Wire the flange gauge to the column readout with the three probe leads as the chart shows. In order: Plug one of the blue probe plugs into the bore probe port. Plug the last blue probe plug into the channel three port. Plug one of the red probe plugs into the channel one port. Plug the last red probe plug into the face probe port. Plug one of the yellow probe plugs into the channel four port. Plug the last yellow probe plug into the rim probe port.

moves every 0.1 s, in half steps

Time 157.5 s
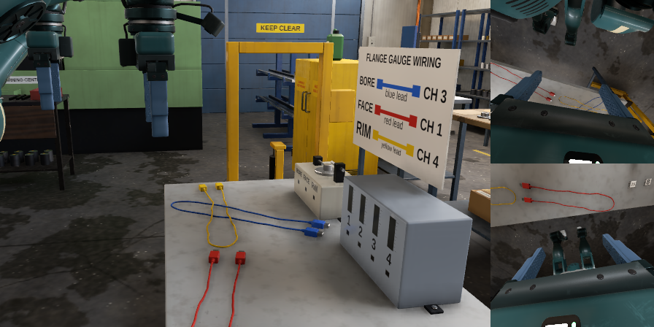C516 R468533410500600499526499404110e450490338 L410532462500600500474500596110e376493526

hold
B504501497
B515504490
B529507482
B541509474
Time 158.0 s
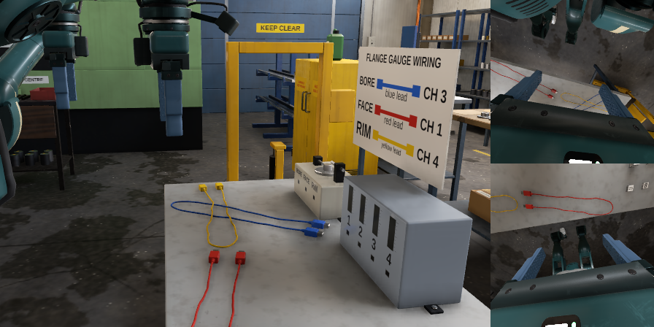C516 R475533410500600499523499403110e454490339 L420532465500600501477500597110e385493529

B551511468
B555512465
B556512464
B551511467
B543510472
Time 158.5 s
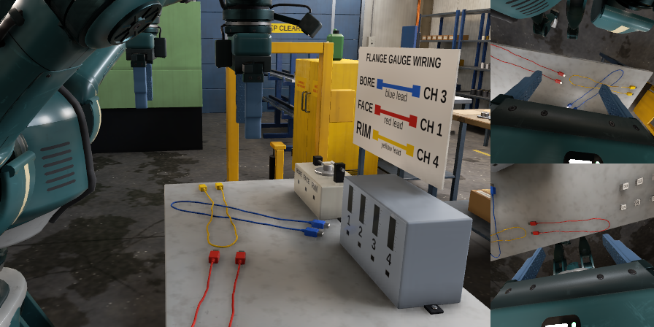C516 R503533409499600499510499400110e471490341 L455532470500600500490500600110e428493538

B531507479
B518504488
hold
hold
B500500500 E501500
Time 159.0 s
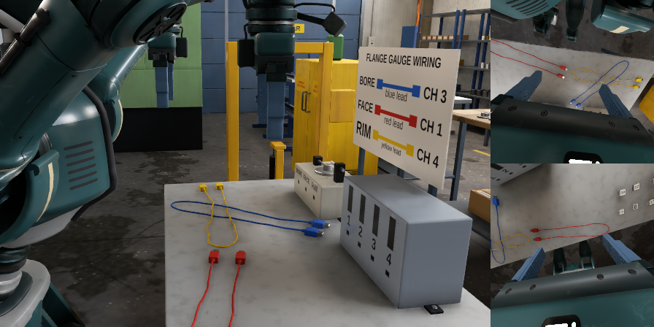C516 R508533408500600499507499400110e477490341 L462532470500600501493500600110e442493540

E514504
E541510
E568517
E581520
E572518
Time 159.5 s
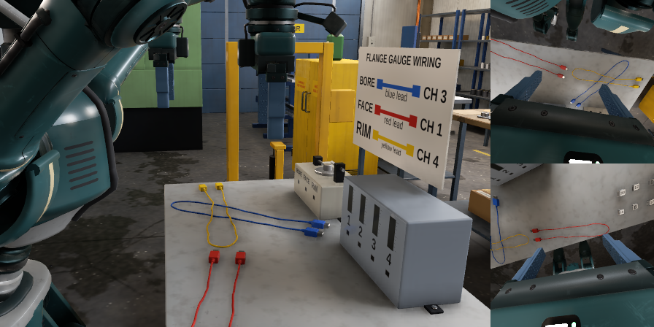C516 R509533408499600499507499400110e477490341 L462532470500600501493500600110e442493540

E545511
hold
hold
hold
hold
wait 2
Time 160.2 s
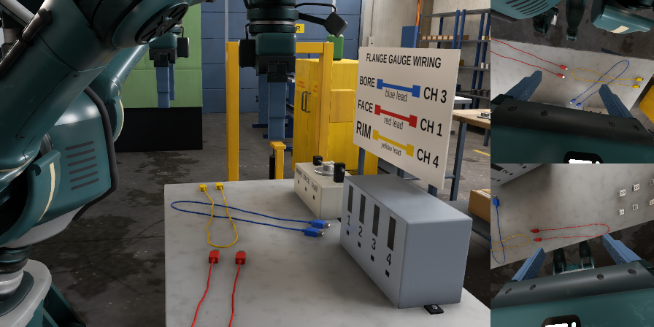C516 R509533408499600499507499400110e477490341 L463532470500600500493500600110e442493540

L510510506500502500460
L527522513499504497460
L549540524500508493460
L566558534501512491460
L581570540500514488460
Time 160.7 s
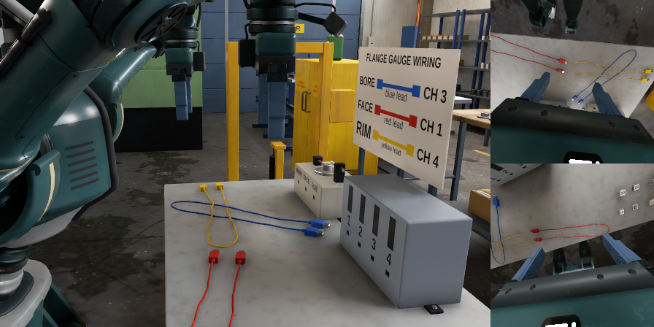C516 R509533408500600499507499400110e477490341 L473541475504600500500500600077e445500544

L588574544499516486463e504550525
L591576547500516484500e500550523
L592576545500516484500e502550520
L595576544497518485500e502546517
L594574546497518485500
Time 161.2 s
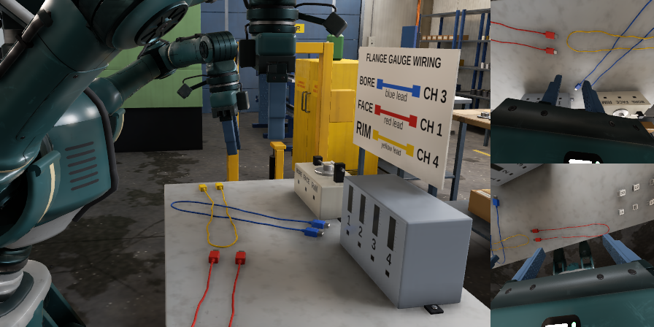C516 R509533408499600499507499400110e477490341 L498562487516599497516500599040e446514550

L594574546498518483500
L595574544498518483500
L596576545496518484500
L595574544495516485500e517530498
L597572543495516485500e526524492
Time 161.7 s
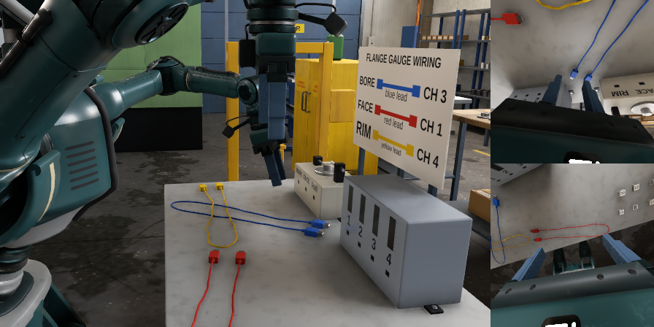C516 R509533408500600499507499400110e477490341 L523583499528595490533501595040e449525551

L597568541496518484500
L590564537495516485500
L580556530495514488500
L560540521497510489500
L537524512498506492500
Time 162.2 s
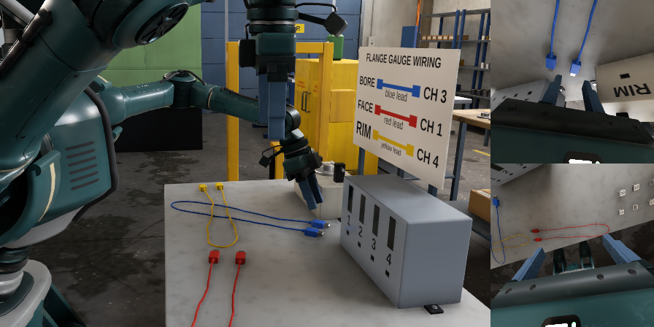C516 R509533408499600499507499400110e477490341 L545600508536591481546500589040e458533547

L519510504
hold
hold
hold
L497510498
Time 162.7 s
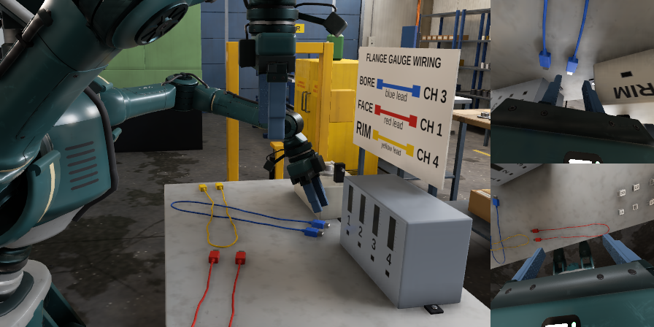C516 R509533408499600499507499400110e477490341 L547601508537591480547500588040e459534546

L495524497
L493538496e500508500
L494544494e504510498
L498534496e504510498
L500522500e504508498
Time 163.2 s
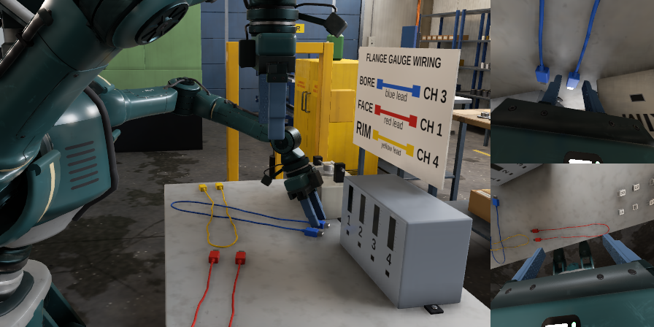C516 R509533408499600499507499400110e477490341 L546611507537591480547500588040e460537546

Le504502498
hold
hold
L500502500500500500460
hold
hold
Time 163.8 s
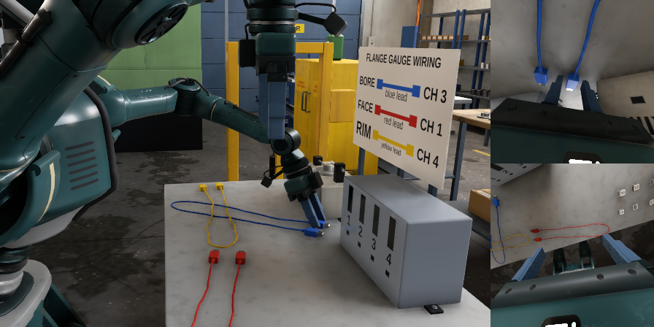C516 R509533408499600499507499400110e477490341 L546611507538591481547499588030e460537546

hold
hold
hold
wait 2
L498490503
L493476512499498502500
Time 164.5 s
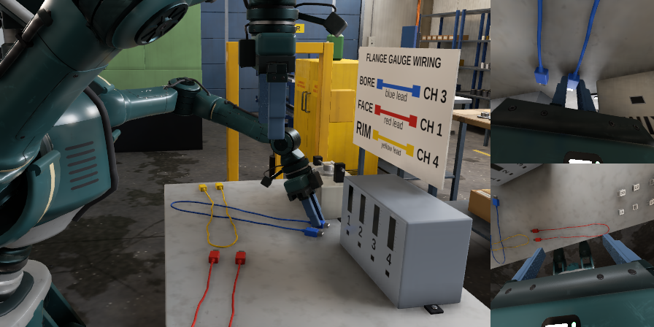C516 R509533408499600499507499400110e477490341 L546610508537591481547500588019e460536546

L485460533498492499500
L477452556498486499500
L468456579500478500500
L458466596499470502500
L453478607499464502500e430492528
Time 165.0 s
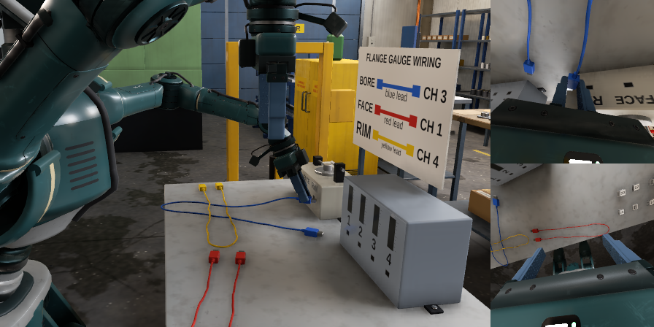C516 R509533408499600499507499400110e477490341 L538599525540591486531501595019e446534554

L454484610500462500500
L454492610502462501500
L458502607501464503500
L469512596499466502500
L482522578500470500500
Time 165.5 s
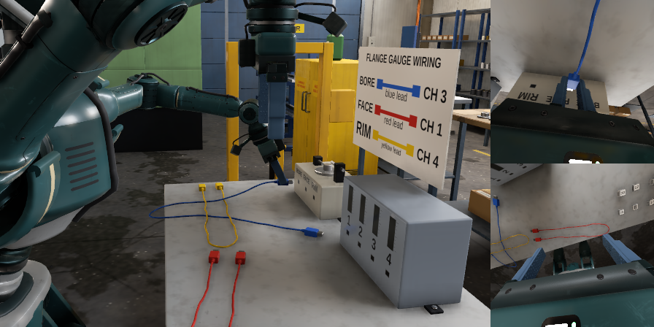C516 R509533408499600499507499400110e477490341 L527598554542591501496501600019e431535559

L499524553501478498500
L512522528500486500500
L518514513
L518504506
L512498503
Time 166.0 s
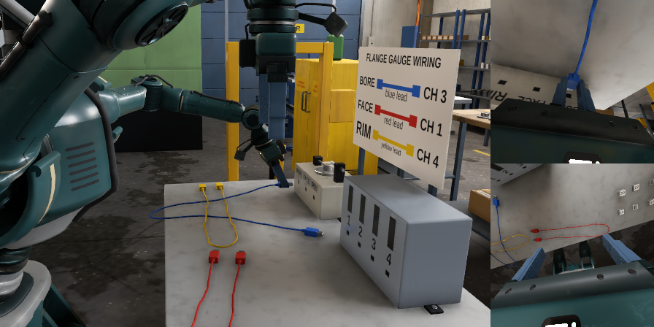C516 R509533408499600499507499400110e477490341 L530603563541591506484501599019e434536558

L507500500
hold
hold
hold
L501494503
L502488504
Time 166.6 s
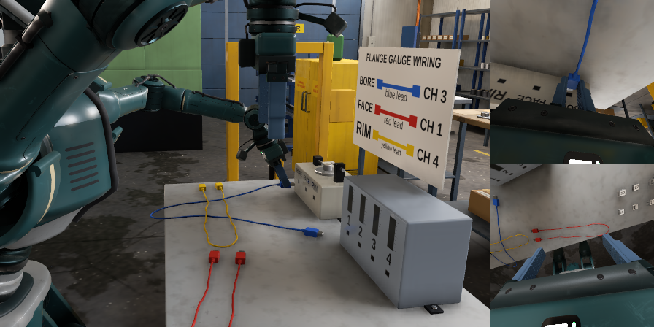C516 R509533408499600499507499400110e477490341 L531603563541591506484501599019e435536558

L510492503
L515498502
L518500501e517492494
L518500501
L517498503
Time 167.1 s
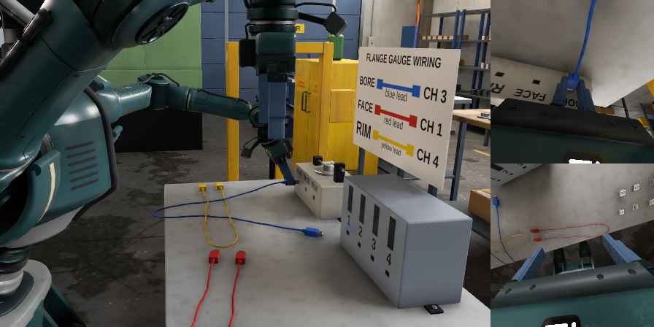C516 R509533408499600499507499400110e477490341 L534602564541591506484501599019e439535556

L518500501
L524500503501500498500
L524500503
L521500503
hold
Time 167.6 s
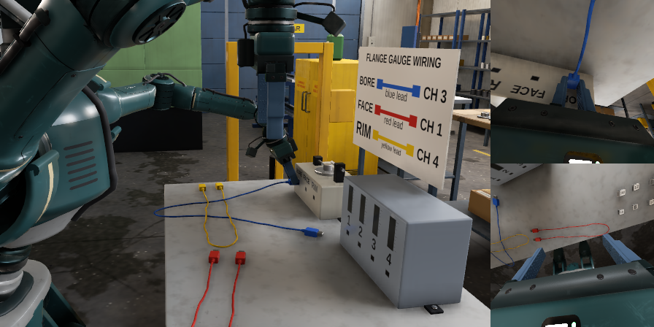C516 R509533408500600499507499400110e477490341 L537602564540591506484500599019e443535555

L505500499
L498500499
hold
L499500497
hold
hold
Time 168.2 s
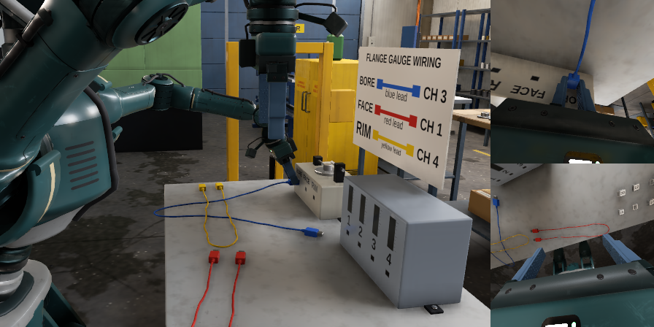C516 R509533408499600499506499400110e477490341 L537602564541591507484500599019e441535556

L499500497500500500517
hold
hold
hold
hold
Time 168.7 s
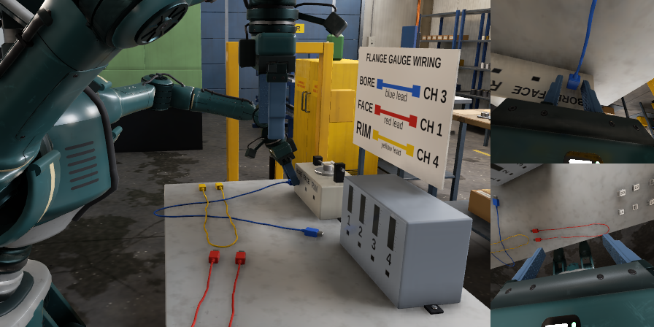C516 R509533408499600499507499400110e477490341 L537602564541591507484500599036e441535556

hold
L497492501
L493486500
L489478498
L489474496
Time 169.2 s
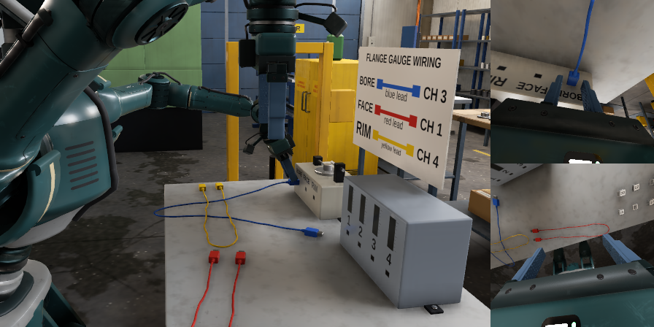C516 R509533408499600499507499400110e477490341 L535598564542591507484500599036e439534556

L494480487500502500500
L497488473500504500504
L502492445500508500500
L506494418500514500500e506488497
L512498396500524500500
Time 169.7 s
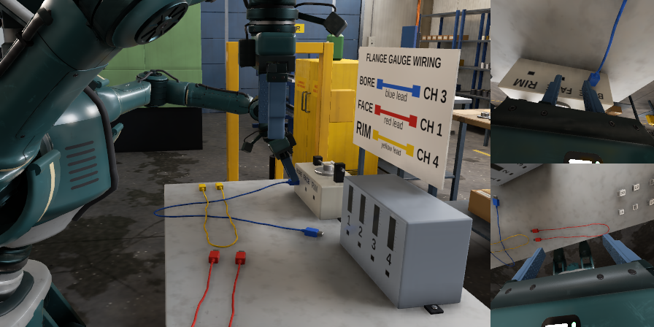C516 R509533408499600499507499400110e477490341 L535595549542591503493500600040e438533557

L514504381500532500500
L516510377500536500500
L518512378500538500500
L516514377499540502500e547494479
L514512381498538499500e549492476
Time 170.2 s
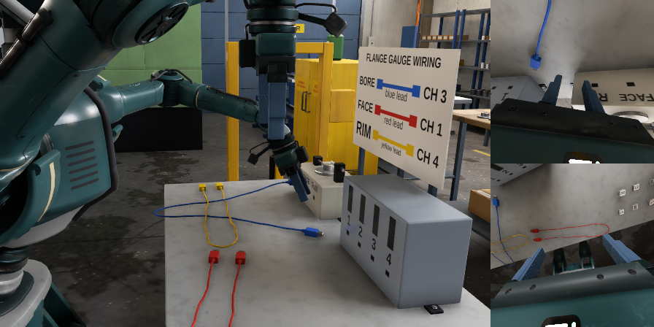C516 R509533408499600499507499400110e477490341 L539598515540591488528500596040e449532552

L514514390498534499500e547496475
L512518409500530500500
L509516433500522500500
L506510462500512500500
L503504483498506499500
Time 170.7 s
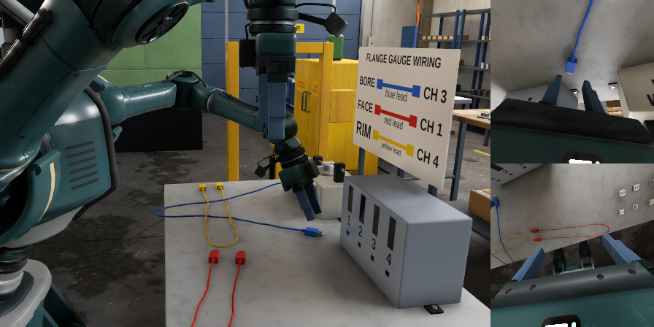C516 R509533408499600499507499400110e477490341 L542601496537591480548500588040e460532546

hold
L500500500500500500500
hold
L500502500
L496510500
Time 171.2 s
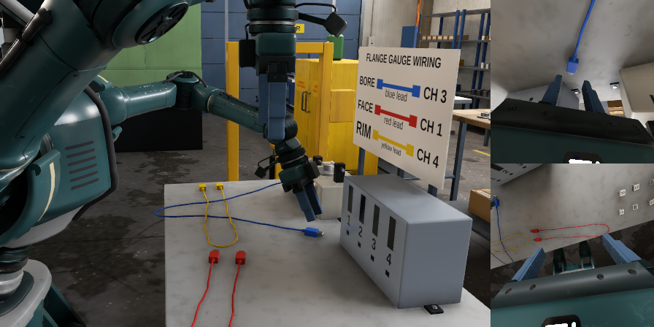C516 R509533408499600499507499400110e477490341 L541602496537590479548500588040e460533546

L494524499
L493536496502498501500
L493542496
L497534498
L499522502
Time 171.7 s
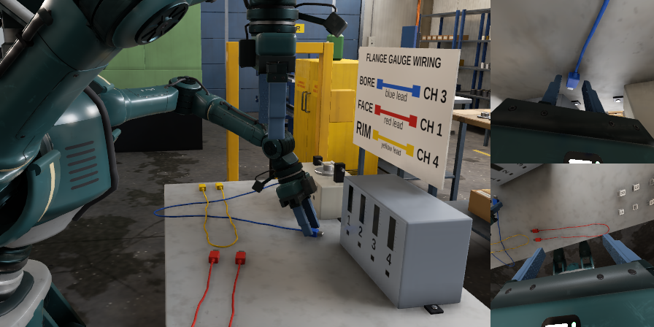C516 R509533408499600499507499400110e477490341 L540611495537591480547500588040e461536545

hold
L500502500
L500500500500500500460
hold
hold
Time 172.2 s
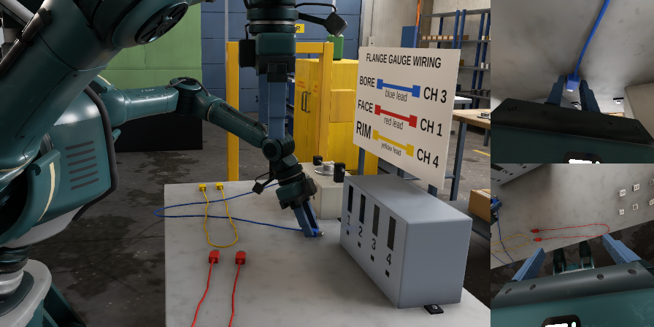C516 R509533408499600499507499400110e477490341 L540611495537591480547500588025e461536545

hold
hold
hold
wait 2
L500488496500496500500e501486498
L501474487500492500500
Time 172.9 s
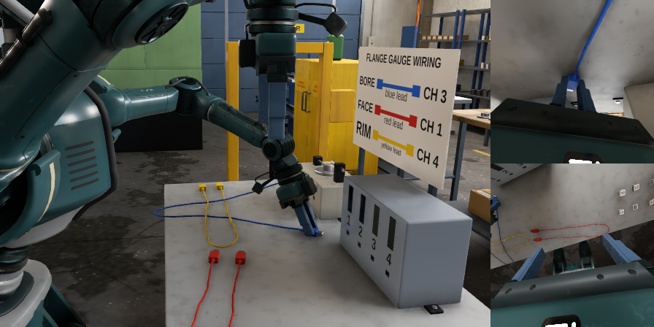C516 R509533408499600499506499400110e477490341 L540610495537591481546500589019e461535545

L500460465500486500500
L498454443500480500500
L499456418500474500500
L500464401500468500500
L501472387500466500500e569476427
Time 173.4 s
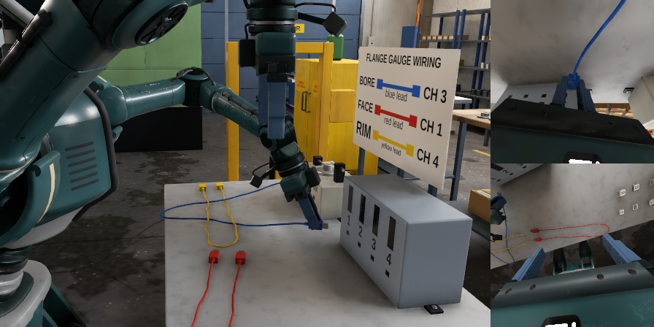C516 R509533408499600499507499400110e477490341 L540599477541591489526500597019e470529537

L501482387500466500500e569478415
L502490385498466499500e568484401
L504498391497466501500e560496398
L509508406498470499500
L512522424500474500500
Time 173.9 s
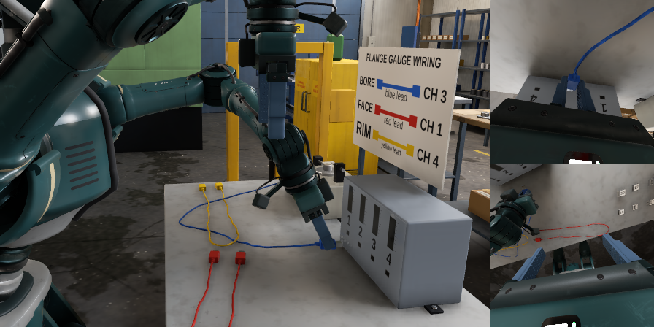C516 R509533408500600499507499400110e477490341 L541597447542591502495500600019e487526511

L518524453500482500500
L522520478498490499500
L521512496498494499500
L518504501
L513500501
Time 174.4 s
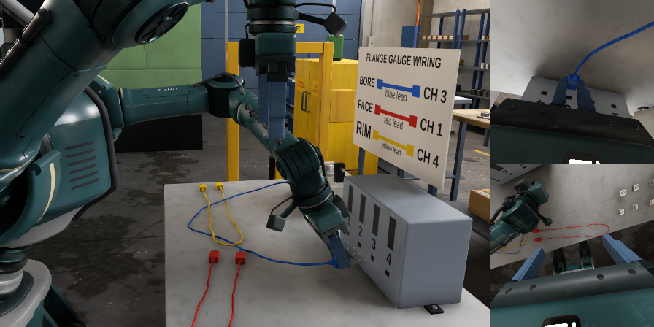C516 R509533408499600499507499400110e477490341 L546602441542590507484500599019e490531501

L506500501
L502500501
hold
hold
L510500503
L518500508
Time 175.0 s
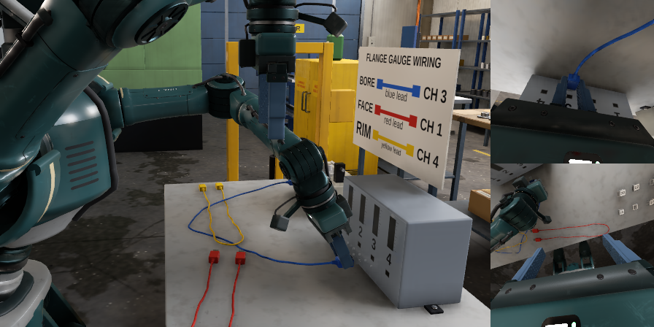C516 R509533408499600499507499400110e477490341 L548602441542590506484500599019e490531501

L520498509
L520498509
L521500508
L519500504
L517500503
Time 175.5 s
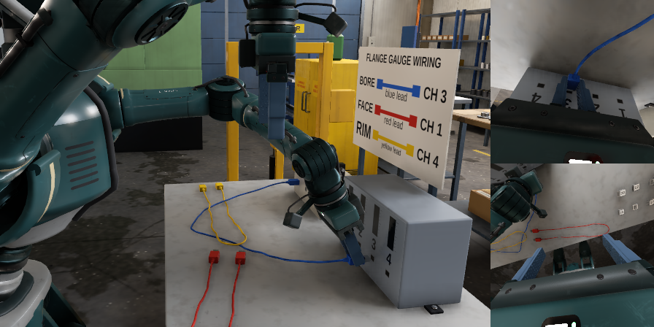C516 R509533408499600499507499400110e477490341 L554602443542591506484500599019e491532500

L515500502
L517500503e502494489
L520500502e502494489
L524500503e503506490
L524500503e503508490
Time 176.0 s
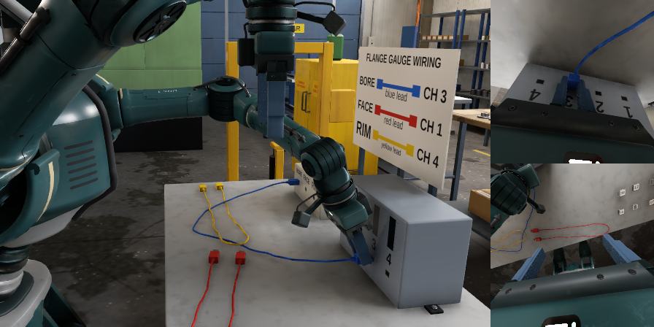C516 R509532408500600499507499400110e477490341 L557602444541591507484500599019e491532498

L523500504
hold
L506500501
L500500500
L498500499
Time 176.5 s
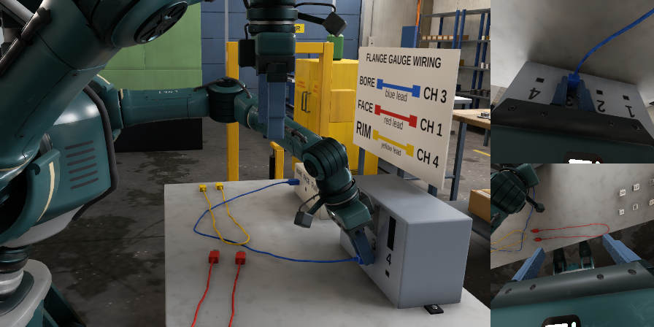C516 R509533408499600499507499400110e477490341 L558602444542591507484500599019e491533498

hold
hold
L498500499500500500517
hold
L500500500
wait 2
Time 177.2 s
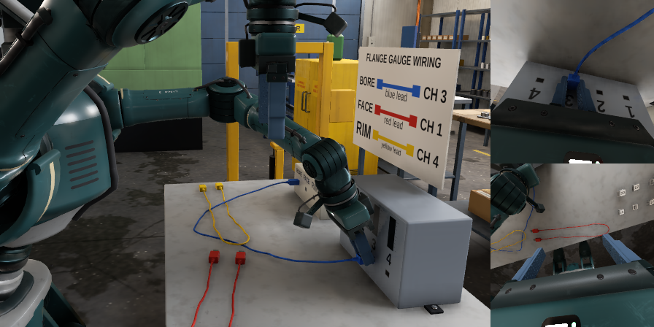C516 R509533408499600499507499400110e477490341 L558602444542590507484500599024e491533498

hold
hold
hold
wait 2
L498492499
L494484499
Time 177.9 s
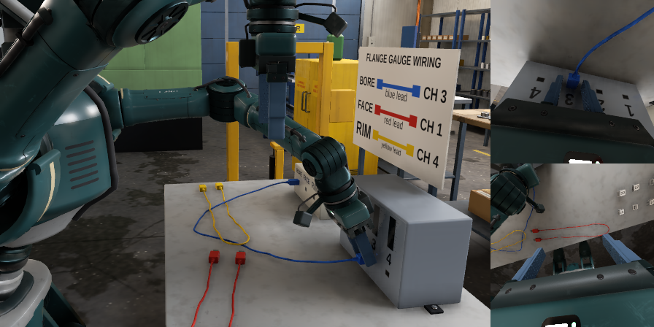C516 R509533408499600499507499400110e477490341 L557601444542590507484500599036e491532498

L489478498
L485476498
L481480501500494500500
L473486507499484502504
L451490516499470502500e495476509
